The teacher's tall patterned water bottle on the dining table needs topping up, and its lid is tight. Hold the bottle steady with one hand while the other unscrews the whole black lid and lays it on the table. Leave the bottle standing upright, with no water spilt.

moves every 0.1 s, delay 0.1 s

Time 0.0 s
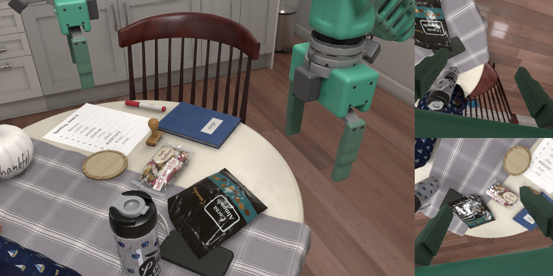C536 R439585417500600500460500592104e500545486 L537588361500600500540500408104e592558430

hold
B500504500
B500516500
B500532500
B500546500
B500556501
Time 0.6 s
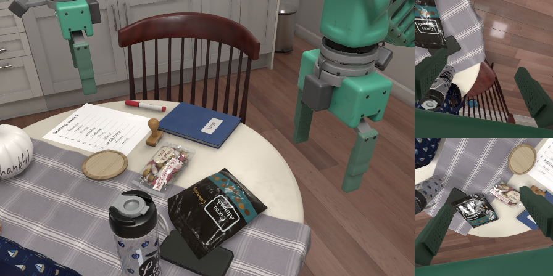C536 R443585410500600500460500592104e502545481 L540589353500600500540500408104e595558425

B500559501
B500558500
B500551500
B500540500
B500524500
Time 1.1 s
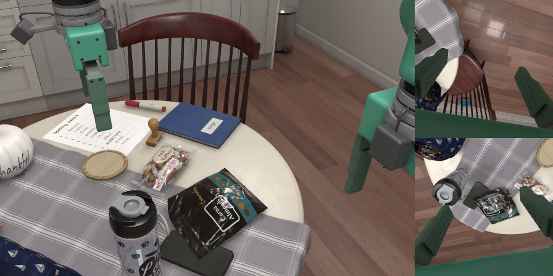C536 R454585383500600500460500592104e514545454 L552588326500600500540500408104e606558398

hold
hold
hold
hold
hold
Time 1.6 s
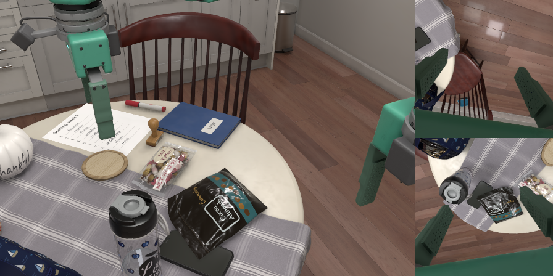C536 R456585380500600500460500592104e516545448 L554588323500600500540500408104e609558392

hold
R501500499 L498503502498503499500
R502501497500499500500 L496506505495507498500
R503502495500498500500 L492511510490513496500
R504503494500498500500 L489514513487518494500
R505503492500497500500 L485519516483523492500
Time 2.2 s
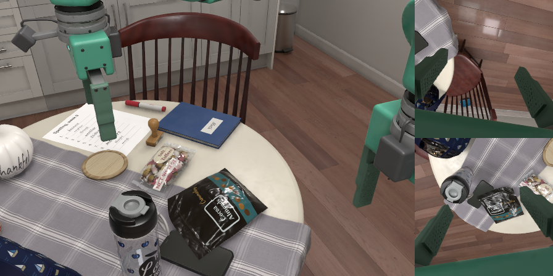C536 R456585379500600500459500591104e516545448 L552590325502600494532493405104e611561394

R506503491500497500500 L482521518481526491500
R507504490500496500500 L480522520479528490500
R507506490500496500500 L479522520479529490500
R506506490500496500500 L478522520479529491500
R506506490500497500500 L476522520479529491500
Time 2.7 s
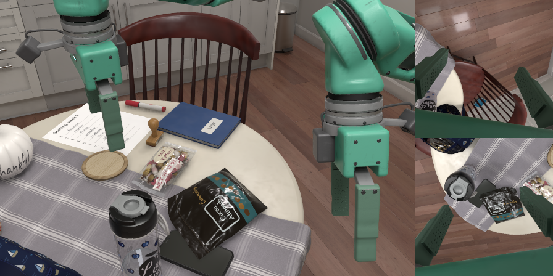C536 R459587374500600500454500589104e517545446 L544600333508592460487462409104e623567394

R506506491500497500500 L475521520480528491500
R506506491499496500500 L474521520480528490500
R506507491499496500500 L474521521479529490500
R506507491500496500500 L473521521479529490500
R506507491500497500500 L472521521479529491500
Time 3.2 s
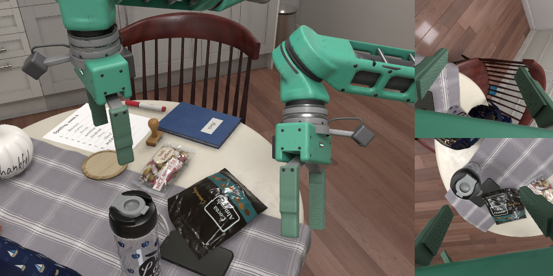C536 R462590370500600500449500586104e518546444 L532610343495572430442441443104e629570384

R505508491500497500500 L471521521480529491500
R505509492500496500500 L471521522480529490500
R506509493500496500500 L470521521480529490500
R505509493500496500500 L468522521479529490500
R504510493500497500500 L468522521479529491500
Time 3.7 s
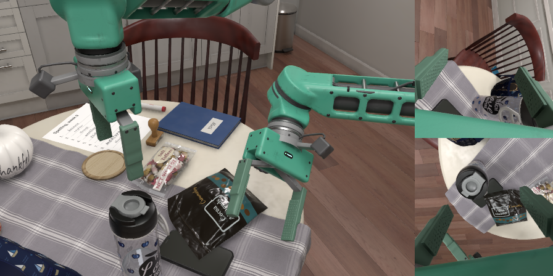C536 R465594366500600500444500583104e519546442 L518620353468548418418443499104e627573378

R504511494500496500500 L467523522479529491500
R504510494499496500500 L467523521479529490500
R504511495499496500500 L466524520479529490500
R503511495500497500500 L466524518480528490500
R502511495500497500500 L468523515481527491500
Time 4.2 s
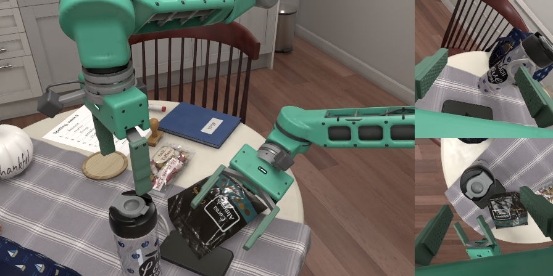C536 R467599363500600500439500579104e520547441 L502631364436528428424466555104e624577377

R502510496500497500500 L470520512483524492500
R502508497 L475518508486520493500
R502507498500498500500 L479515505488516494500
R501505498 L486511502492512496500
L491507501495508497500
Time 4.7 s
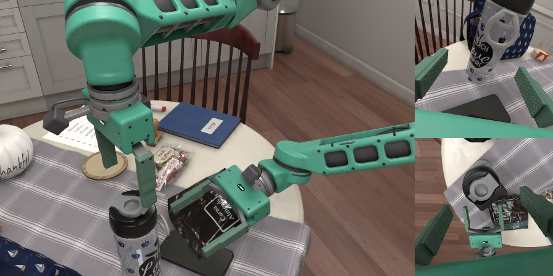C536 R468604361500600500436500576104e520548440 L488641370416521450448494585104e621580380

R500501500500499501500 L496503500497504499500
hold
L499500500500500500500
hold
hold
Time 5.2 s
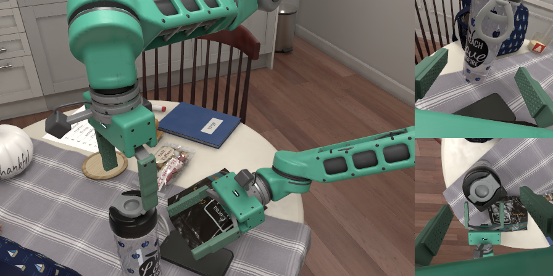C536 R468604361500600500434500575104e520548440 L486643370413521455454500589104e620581381

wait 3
L499499500
hold
hold
L500499500
hold
hold
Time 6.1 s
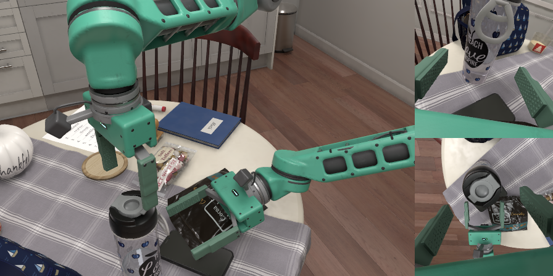C536 R468604361500600500434500575104e520548440 L485642370413521455454500589104e620580382

R500505499 L493501495
R500511498 L485501490
R500519497 L475503485
R499523497 L470506483
R500526498 L467510482
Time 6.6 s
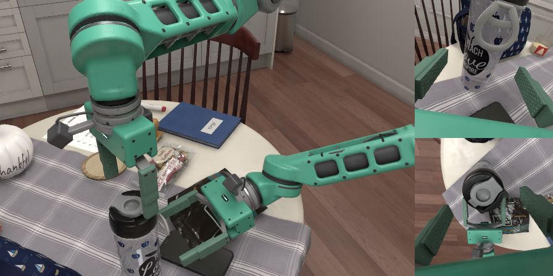C536 R468609360500600500434500575104e520549439 L479643366413521455454500589104e616582383

R500526500 L466511482
R500523500 L469511484
R499519500 L474509486
R500514500 L481507490
R500510500 L488505494
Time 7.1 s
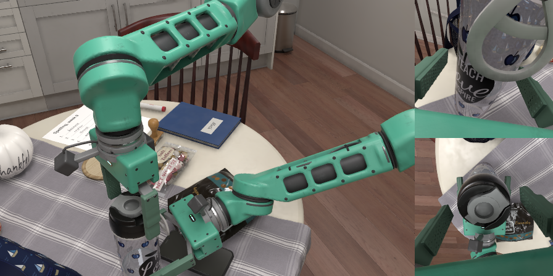C536 R468620360500600500434500576104e520551439 L464648358413521455454500589104e601584385

R500506500 L494503497
hold
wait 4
R500500500500500500460 L500500500500500500460
R500500500500500500460 L500500500500500500460
R500500500500500500460 L500500500500500500460
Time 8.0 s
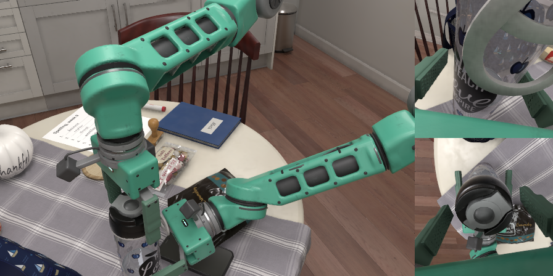C536 R468622360500600500434500575104e520551439 L462649357413521455454500589104e597584385

hold
hold
R500500500500500500460 L500500500500500500460
R500500500500500500460 L500500500500500500460
R500500500500500500460 L500500500500500500460
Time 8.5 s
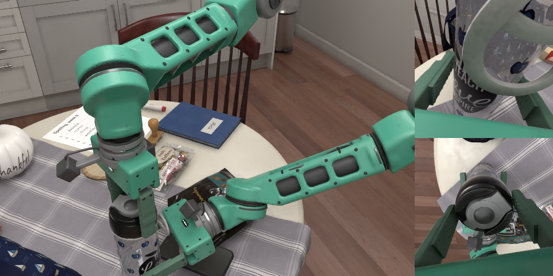C536 R468622360500600500434500575078e520551439 L462649357413521455454500589078e597584385

R500499500500500500490 L500500500500500500460
R500499500500500500490 L500500500500500500490
R500499500500500500490 L500500500500500500490
L500500500500500500490
hold
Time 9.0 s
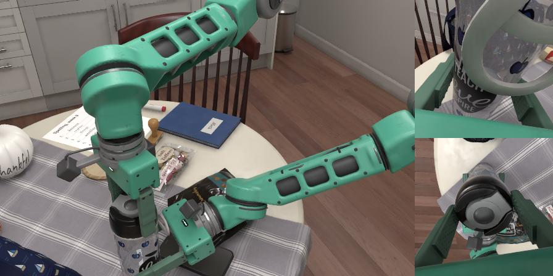C536 R468622360500600500434500575077e520551439 L462649357413521455454500589071e597585385

hold
hold
hold
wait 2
L500501500
hold
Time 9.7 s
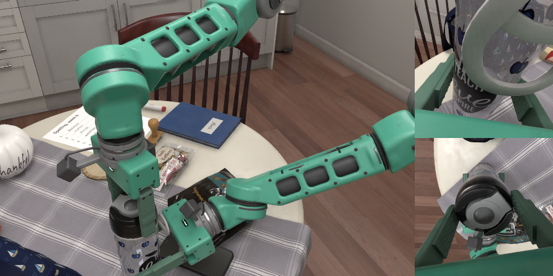C536 R468622360500600500434500575077e520551439 L462649357413521455454500589071e597585385

hold
R499498500500495499500
R499498500500488500500
R500498500500477500500
R500498500500467500500
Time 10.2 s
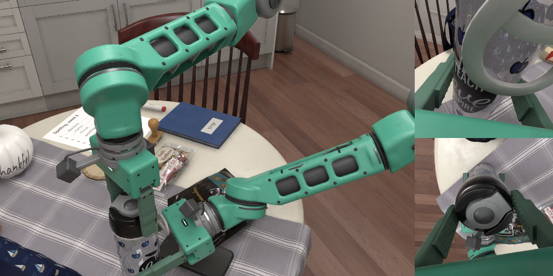C536 R468622360500600500430500571077e520551439 L462649357413521455454500589071e597584385

R500498500500455500500
R499499500500446500500
R500499500500440500500
R500499500500439500500
R500499500500439500500
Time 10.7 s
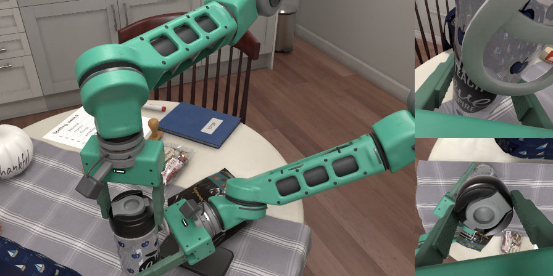C536 R468622360500600500400500505077e520550439 L462649357413521455454500589071e597584385

R500499500500439500500e499491498
R500499500500439500500
R500499500500439500500
R500500500500439500500
R500499500500439500500
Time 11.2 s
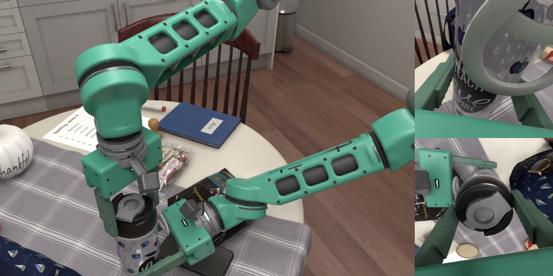C536 R468622360500600500443500418077e520547439 L462649357413521455454500589071e596584385

R500500500500439500500
R500500500500439500500
R500500500500439500500
R500500500500439500500
R500500500500439500500e500501500
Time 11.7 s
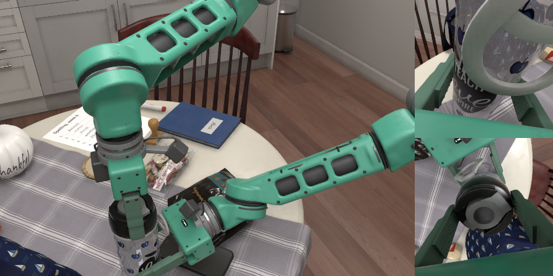C536 R468622360500600500539500408077e519544438 L462649357413521455454500589071e596584385

R500500500500439500500
R500500501500440500500
R500500501500439500500
R500501500500439500500e501503501
R500501500500438500500
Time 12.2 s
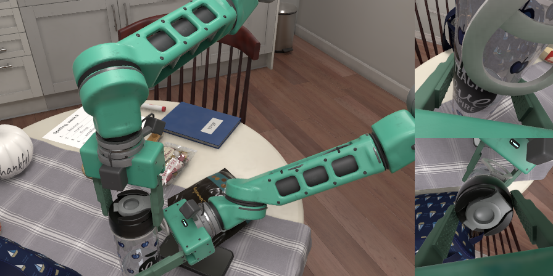C536 R468622360500600500599500484077e519543438 L462649357413521455454500589071e596584385

R500501500500438500500
R500501501500440500500e501504502 Le500499500
R500501500500446500500
R500501500500454500500
R500501500500464500500
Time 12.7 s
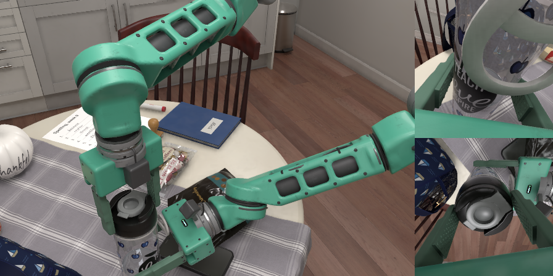C536 R468622360500600500568500574077e519544438 L462649357413521455454500589071e597585385

R501501501500474500500
R501501501500486500500
hold
R500501500
hold
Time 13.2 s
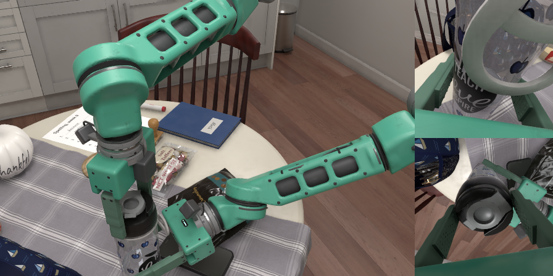C536 R468622360500600500535500594077e519544438 L462649357413521455454500589071e597585385

hold
R500500500500498500500
R500498500500497500500
R500494500
R500490500
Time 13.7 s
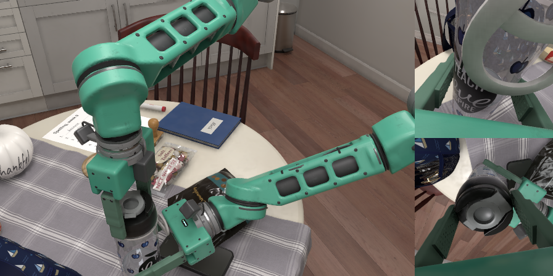C536 R468622360500600500533500594077e519543438 L462649357413521455454500589071e597585385

R500491500
hold
hold
hold
hold
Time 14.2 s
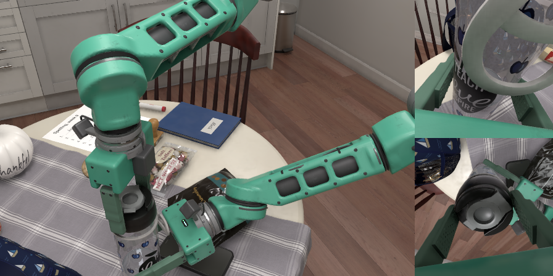C536 R468619360500600500533500594077e519543438 L462649357413521455454500589071e597585385

hold
hold
R501501500
hold
hold
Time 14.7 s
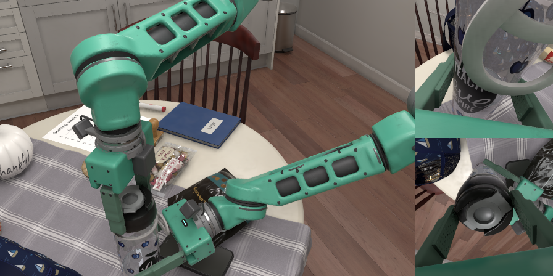C536 R468619360500600500533500594077e519543438 L462649357413521455454500589071e597585385

hold
R500493500
R501486501
R503476505
R507473513
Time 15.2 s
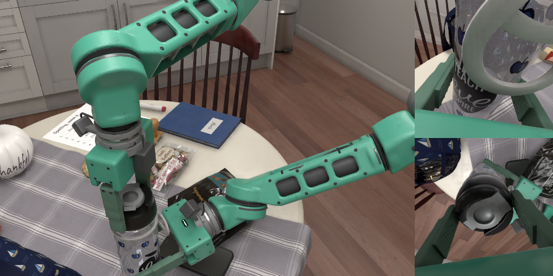C536 R468617360500600500533500595077e520542438 L462649357413521455454500589071e597585385

R514477525
R520487536e521527534 Le500499500
R526498546e526534542
R528505550e529533545
R529511552
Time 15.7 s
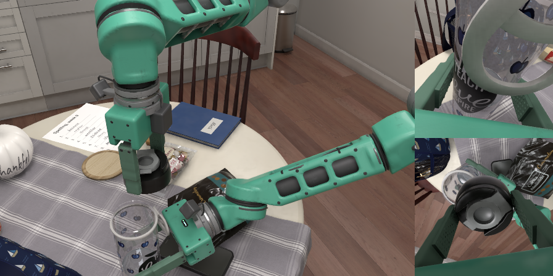C536 R475608372500600499533501594077e528551451 L462649357413521455454500589071e597585385

R529516552
R529520552
R529523550
R528525550
R528527549
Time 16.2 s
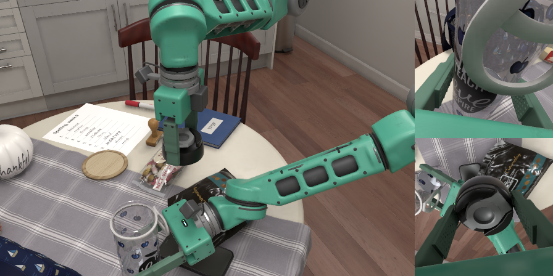C536 R488615397500600500533500595077e542562474 L462649357413521455454500589071e597584385

R527527549
R527527548
R527527549
R528528549
R528527548e534506542 Le500499500
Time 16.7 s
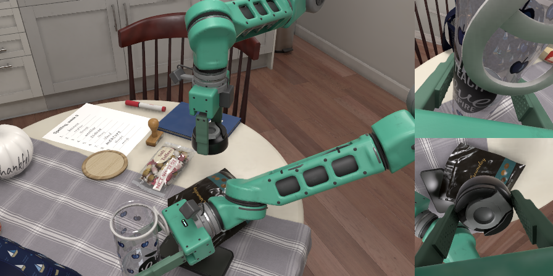C536 R501628420500600500533500594077e558567496 L462649357413521455454500589071e597584385

R527527548500500500500e535509541 Le500498500
R527527548
R527527549
R527527548
R526528547
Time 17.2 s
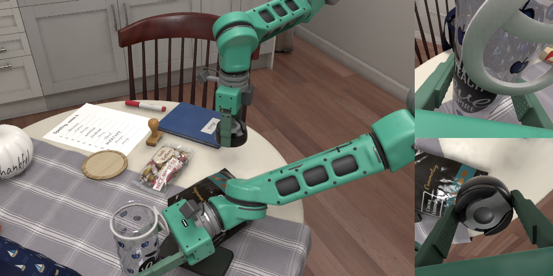C536 R514641443500600500533500595077e575568515 L462649357413521455454500589071e596584385

R525533543
R522540538
R516544528
R509543517
R504538507
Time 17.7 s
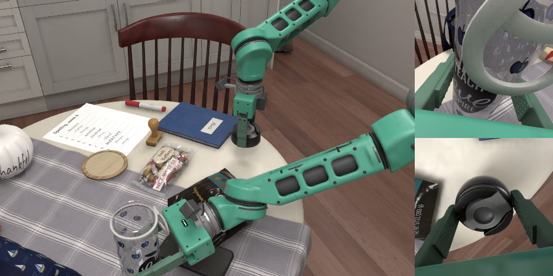C536 R525658463500600500533500595077e589564525 L462649357413521455454500589071e596584385

R502531503
R501522501
R500514500
R500508500
hold
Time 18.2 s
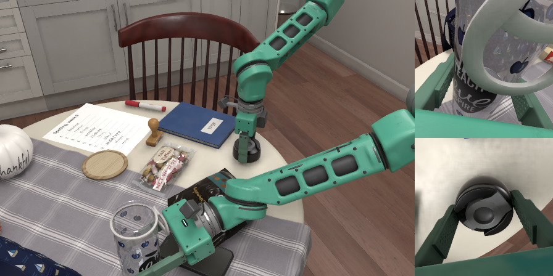C536 R526671465500600500533500594077e588568523 L462649357413521455454500589071e596584385

hold
R501502501500500500527 L501501500500500500533
hold
hold
hold
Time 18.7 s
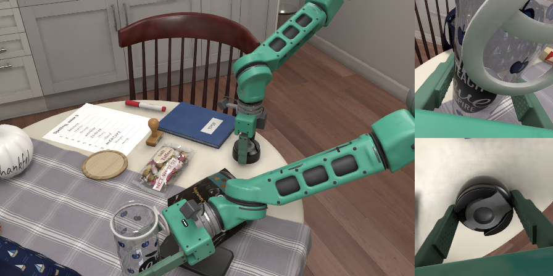C536 R525672465500600500533500594077e588568523 L462649357413520455454500589071e596584385

hold
hold
L498498500
hold
R500501499
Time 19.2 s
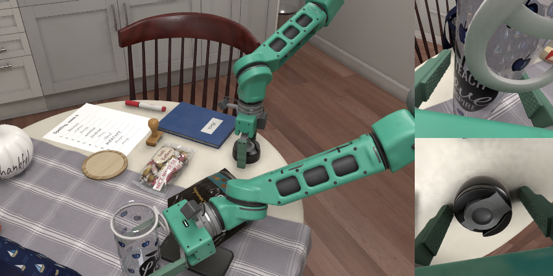C536 R526672465500600500533500595104e588568523 L462649357413521455454500589099e596584385

hold
R500499499 L501499501
R500494499 L507498503
R500487500 L515497507
R500477501e506498506 L526494513
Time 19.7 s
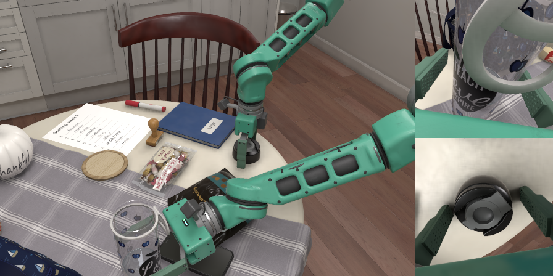C536 R526671465500600500533500594104e588568524 L463648357413521455454500589104e597584385

R500468501e509499508 L534490517
R500461499e509499509 L541486520
R500458500e508497509 L543483521
R501461500e506498507 L540482520
R500467500e505499505 L533483517
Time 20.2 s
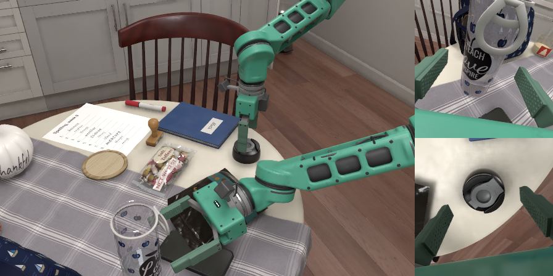C536 R526656465500600500533500595104e592566527 L479644366413521455454500589104e614581384

R500475500e503501503 L523487512e517493493
R500483500 L515491508e512492493
R499492500 L507495504
L503498502
R500501500
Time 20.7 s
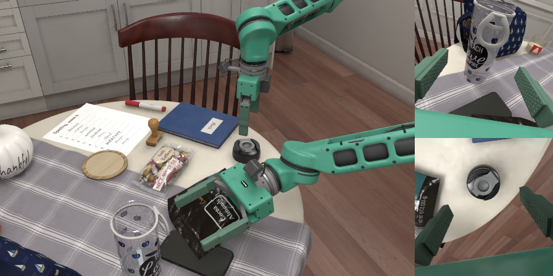C536 R526645465500600500533500595104e594565529 L490638371413521455454500589104e624577380

hold
hold
hold
hold
hold
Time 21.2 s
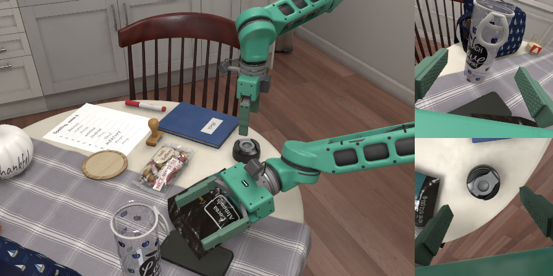C536 R526645465500600500533500595104e594565529 L490638371413521455454500589104e624577380

hold
hold
hold
hold
hold
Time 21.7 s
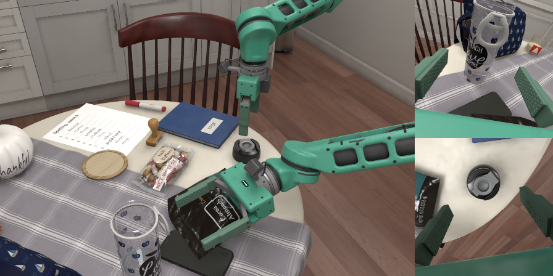C536 R526645465500600500533500595104e594565529 L490638371413521455454500589104e624577380

done
